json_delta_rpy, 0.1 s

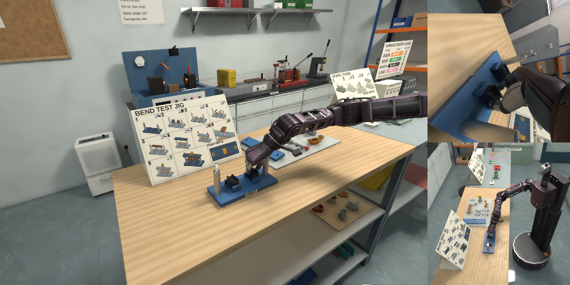R 628 26 58, 32 -21 -92, 56 83 0, 10, tips 12 23 104, 13 54 105, 6 37 53, -9 35 47, -18 35 43. Base. Camera 427 623 472, 46 -78 -43, -87 -48 -6

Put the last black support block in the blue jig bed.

{"arm": {"grip": 0.15, "thumb": {"thumb_x": -1.1, "thumb_y": -2.1, "thumb_z": 0.0}, "index": {"index_x": 0.0, "index_y": 3.2, "index_z": 0.0}}}
